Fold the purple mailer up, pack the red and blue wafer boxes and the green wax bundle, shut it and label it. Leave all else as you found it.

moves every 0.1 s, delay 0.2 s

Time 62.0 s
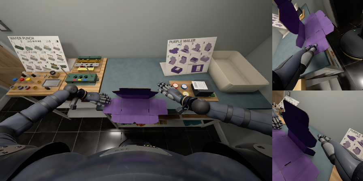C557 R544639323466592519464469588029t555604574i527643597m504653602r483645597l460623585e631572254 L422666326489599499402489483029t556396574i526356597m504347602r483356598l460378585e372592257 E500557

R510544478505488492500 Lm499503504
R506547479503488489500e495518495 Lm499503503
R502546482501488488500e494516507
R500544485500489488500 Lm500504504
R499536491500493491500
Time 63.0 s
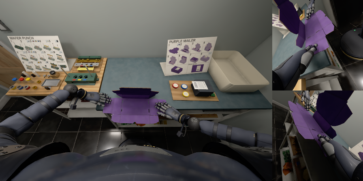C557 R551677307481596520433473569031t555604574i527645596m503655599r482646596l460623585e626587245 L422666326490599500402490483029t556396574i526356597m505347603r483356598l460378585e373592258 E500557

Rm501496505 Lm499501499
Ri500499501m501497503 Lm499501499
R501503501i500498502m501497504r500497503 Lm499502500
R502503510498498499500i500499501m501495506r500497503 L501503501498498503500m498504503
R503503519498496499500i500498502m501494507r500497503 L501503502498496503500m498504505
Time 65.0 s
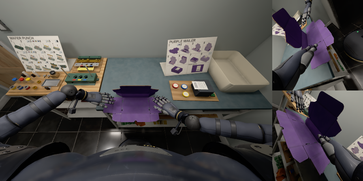C557 R539656308482594529448466578029t555604574i527643597m504653602r483645598l460623585e628581253 L435653317493599511401495487029t556396574i526356597m504347602r482355597l460378585e368586251 E500557

R478493484512511511500 L542488493507506498500
R477498484513510511500e483533487 L539487499505504496500
R477501486512510510500 L525492502502502496500
R478503487511510510500 L509497501
R479503488511511511500
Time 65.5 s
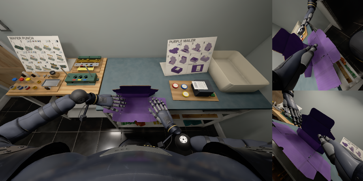C557 R526651300474581553473441576029t555604574i527643597m504653602r483645598l460623585e620598245 L455647314499597523400500495030t556396574i526356597m504347602r482355597l460378585e372593253 E500557

R480502489511511511500 L499500500
R483500489510511511500
R486499490510511511500
R490496490510510512500
R493493490510509512500
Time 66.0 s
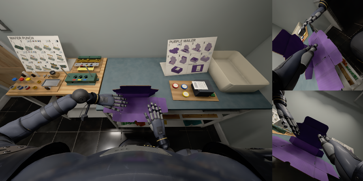C557 R517651295472564571499426567029t555604574i527643597m504653602r483645598l460623585e608611239 L455647315499597523400501496030t556396574i526356597m504347602r482355597l460378585e372593254 E500557

R496495493507505507500
R499498497
R501500500500500500500
hold
hold
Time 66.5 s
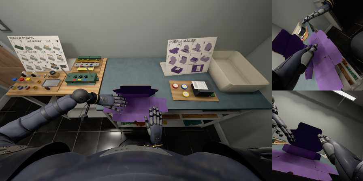C557 R514648292472551581516419557029t555604574i527643597m504653602r483645598l460623585e600618234 L455647315500597523400501496030t556396574i526356597m504347602r482355597l460378585e372593254 E500557

hold
hold
R500499500
hold
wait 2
Lt502501500i500501501
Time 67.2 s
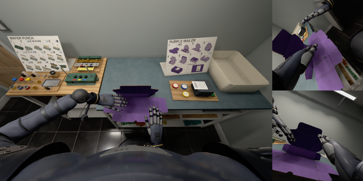C557 R514648292472552581516419557029t555604574i527643597m504653602r483645598l460623585e600618234 L455647315499597523400500496030t556396574i526356597m504347602r482355597l460378585e372593254 E500557

Lt517516510i500509510m500506506r501507507l500501501
Lt522544528i499517516m501520515r502542523l501513511
Lt503573543i498532523m502530519r506587508l509556517
Lt462589541i498524516m502538516r507593465l517579489
Lt442575522m501527509r505558446l515564463
Lt457541507i499509505m500516504r502517460l513526460
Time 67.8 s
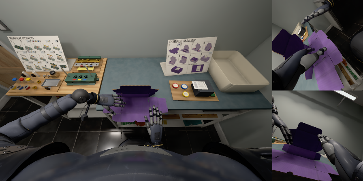C557 R514648292472552581516419557029t555604574i527643597m504653602r483645598l460623585e600618234 L455647315499597523400501496051t576436601i525374614m505366617r485402620l463397599e372593254 E500557

Lt479521498m500505501l505503480
Lt494509498l501501495
Rt502499500i500499501 Lt494505498l501500498
Rt517484509i499492508m501495505r500494506l501499501 Lt495502499
Rt522457527i499484516m501485513r501461522l502485512
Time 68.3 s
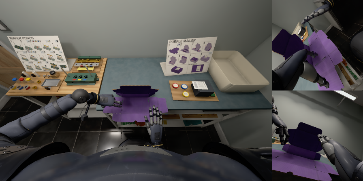C557 R514648292472552581516419557029t555604574i527643597m504653602r483645598l460623585e600618234 L455647315499597523400501496096t520510624i524395624m506393626r490460566l478461561e372593254 E500557

Rt505428542i498469523m502473517r505414510l510442517
Rt463411541m502467516r507406467l517421489
Rt440424524i499484509m501471510r506439448l515437461
Rt454458508i499492503m500481505
Rt474480497l505497480
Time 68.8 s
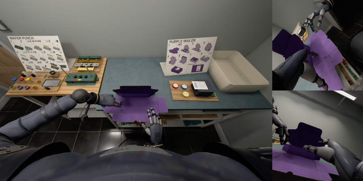C557 R514648292472552581516419557069t566535617i524613621m506626620r488558608l466564601e600618234 L455647315499597523400501496096t515512623i524395625m506393626r490460566l479461560e372593254 E500557

Rt491491497r500500495
R499501500t495506499i500494500m500491500 L508505503
R496505499t498515501i500491500m500487500l500501499 L525515511
R493509500t499515501i500491500m500488500 L539522518
R492510500t500506500i500491499m500488500 L544524521
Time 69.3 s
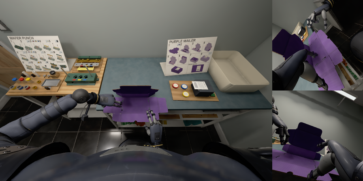C557 R514649292472551581516419557091t515494624i523599626m506602625r490540566l479539560e599618234 L458649316499597523400500496096t515512623i524395625m506394626r490460566l479461560e377598256 E500557

R493510501t500503500i500497500m500495500 L536523517
R493510500i500496500m500495500 L519522507
R492509499t500506500i500499500m500498500 L504519501501500501500
R491509498t500501500 L498514499
R491510499t500505500i500498500m500497500 L499510499
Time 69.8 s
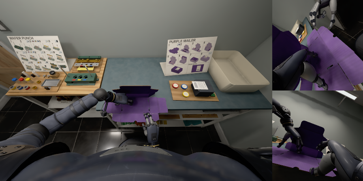C557 R510654292472551581516419557069t515505624i523589626m506590625r490540566l478539560e594621233 L474660323499598522400500496096t515512623i523395625m506393626r490460566l479461560e389609263 E500557

R492510500t500498500i501500500m500499500 L499511499
R495512503e491505504 L499512500499500501500
R498515506e492505506 L499512500
R500514513e494504508 Li502498499
R500507523 Lt501498501
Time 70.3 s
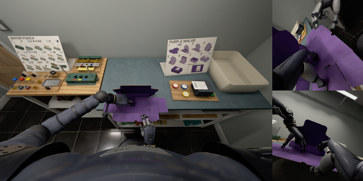C557 R506660293472551581516419557065t515507624i524587626m506587625r490540566l478539560e589624236 L475664324502597524400503496096t514513622i523395625m506394625r490460566l479461560e391610263 E500557

R500498526497500500500
R500492518491498498500
R500488511486496497500 Lt502497501i502496499
R499488509483495497500 Lt502496501m501498500
R498489510482495497500
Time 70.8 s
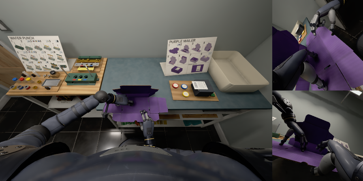C557 R506661301472556578514422561066t515506624i524588625m506587625r490540566l478539560e590624239 L475663324502597524400503496096t514514622i523396625m506395625r490460566l479461560e391610263 E500557

R498490512482495497500 Li503497499
R498491512482494497500t501504500e511492515 Lt502495502i503497499m501499501
R498493512482494497500t501506500e508493520 Lt502495502m501499501
R499495513481495496500t502508501e505494522
R498496513481495496500t502508501e503494524
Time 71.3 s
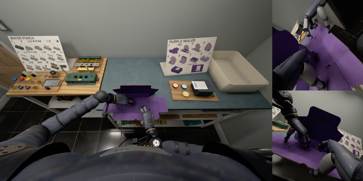C557 R504657305469579553503446584071t514501624i524588625m506587625r490540566l478539560e597620244 L474663324501597524400502495096t515514622i523394624m506393625r490460566l479461560e390610264 E500557

R498497513481495496500t502509501e501494527 Lt502495502
R498499513481495497500e499494530
R498500513481496497500t502509500e498493532
R498500514481496496500t502509500 Lt502495502i502500500
R498501514481495496500t503509500 Li501500500
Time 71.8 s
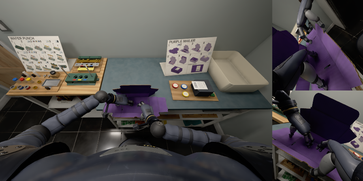C557 R503656309472594516490480598069t514503624i524588625m506587625r490540566l478539560e598616260 L474663324501597524400502495096t515513623i524393624m506394625r490460566l479461560e390610264 E500557

R498503514481495496500t503509501
R499503513481496496500 Li501501500m502499501
R499504513481498496500
R499505513481499495500 Lt502494502
R500506512480500494500
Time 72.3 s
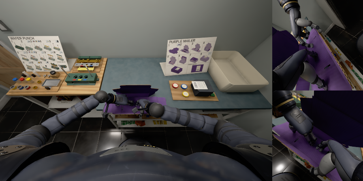C557 R502656312478596481481515597065t516507625i524588625m506587625r490540566l478539560e595612275 L474664324501597525400502495096t515513623i524393624m506394625r490460566l479461560e390610263 E500557

R500507510484501495500t501506500 Li501502501
R500508507492501497500 Li501503502
R501509505
R502511504
R501511504 Lt503494502
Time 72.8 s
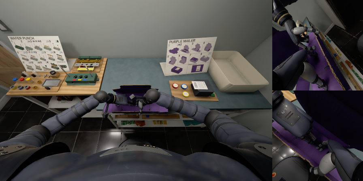C557 R502658314484589458482539590066t515506624i524588625m506587625r490540566l478539560e589610281 L474664324501597524400502495096t515513623i524393624m506394625r490460566l479461560e390610263 E500557

hold
R502509503m500503501 Li500502501
Rt499509501 Lt503493502
hold
Rm501505502 L498509499t501490502i500509501m501507500
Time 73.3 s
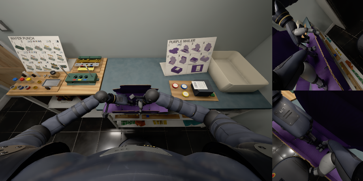C557 R502659315484590459482538591066t516505624i524588625m506585624r490540566l478539560e589611282 L474664325501597525400502495096t515513623i524394624m506394625r490460566l479461560e390610264 E500557

L498503499t500486502i500512501m501512500
Rt498510500m501506502 L499492499t501483502i500515502m501512500
Rm500507502 L498479499t501485501i501517502m500512500
Rm500508502 L491472497500499501500t500489500i500514501m500512500
Rm500510502 L474478490501495501500t500489500i500511500m500512500
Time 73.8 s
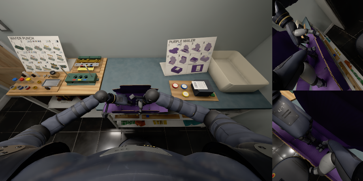C557 R502659314484590459482538591064t516506625i524588625m507584625r490540566l478539560e589611281 L474662323500597523400501496083t515501625i523403625m507404625r490460566l479461560e390610263 E500557

Rt498506500 L461485486502492502500i500508500m500506500
Rm500511501 L456487485502491501500i500504500m500505500
Rt498505500m500512501 L456488485500492500500t500496499l500500499
R502509501498501499500t498504500m500513501 L457489485498493499500t501482497i499508499m499510498r500499498l500500498
Rt499503500 L460493482495495498500t500497499i500503499m500502499r500499500l500500499
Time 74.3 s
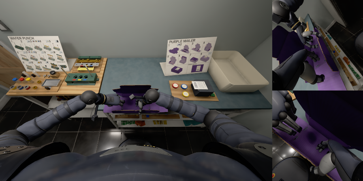C557 R502659314484590459482538591061t515509624i524588625m506584625r490540566l478539560e589611281 L457650317495597526401499484052t515486625i524420626m507418625r490460566l479461560e373595252 E500557

Rm500514501 L465500475490499497500t500505500i500499499m500499500
Rt499502500 L477509470488501496500t499510501i501496500r500500501l501500501
Rm501515501 L495519469489502496500
Rt499502501m501516502 L512527476493502497500
Rt499502501 L526531489497501497500
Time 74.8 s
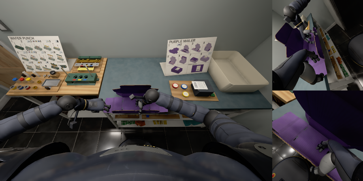C557 R502659314484590459482538591063t514508624i524588625m506584625r490540566l478539560e589611281 L441650303499599512402502480049t515485624i524421625m506421625r490459566l479461559e363577244 E500557

Rm501517502 L527526504500501497500
Rt500503500 L513513517499501498500
Rm501518501 L501503525497501499500
Rt500501500i500499500m500504501 L498500531495501499500
Rt500504500i499496500m500497500r500501498l501500498 L503499533494501499500
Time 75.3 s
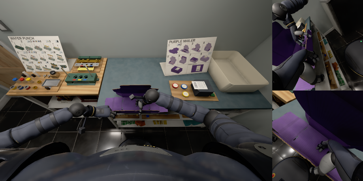C557 R502659314484590459482538591065t515507625i524588625m507585625r490540566l478539560e589611281 L449661302504600507402505482050t515486624i524421625m506420625r490459566l479461560e369590247 E500557

Rt500504500m500495500r500500497 L512498533494501499500
Rr500500497l501500497 L521498529494501499500
Rt500502500i500499500r500500497 L527498522495501499500
Rt500501500l500500498 L531499513495501500500
Rt499500500i500501500r500501498l500501499 L533500503495500500500
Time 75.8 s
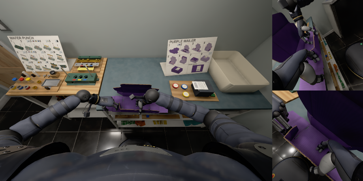C557 R502659314484590459482538591059t515508625i523584625m507581624r490540563l479539557e589611280 L454660315506600497401506484050t515486624i524421625m507421625r490459566l479461560e377598257 E500557

Rt499500500m499501501r500501500 L533500495495500499500
Rr500500501l500500501 L530501486495501499500i500499500
Rt499501500m500502501r500500502 L518501488i500498500
Rr500500502l500499502 L498500502501500500500
L481500513503499501500
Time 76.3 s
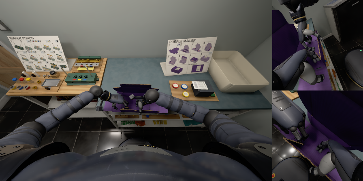C557 R502659314484590459482538591062t516505624i523584625m507580624r490541562l479540556e589611280 L471660315507599487401505485049t515486624i524422625m506420625r490459566l479461560e387606265 E500557

Rt500501500r500500501 L471500513504499501500
Rr500500501 L469501505505499500500
L469501497505499501500
Rl500500501 L476500494504500501500i500501500
Rr500500501 L488500497
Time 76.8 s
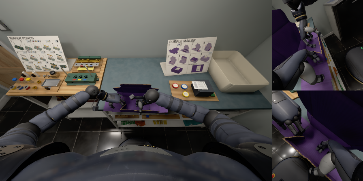C557 R502659314484590459482538591063t516504624i523584625m507580624r490541564l478539558e589611280 L460660318507600494402505484051t515486624i524420625m506420625r490459566l479461560e381601260 E500557

L498501499500500500500
Ri500501500
hold
Rt499502500
L499500501500499500500
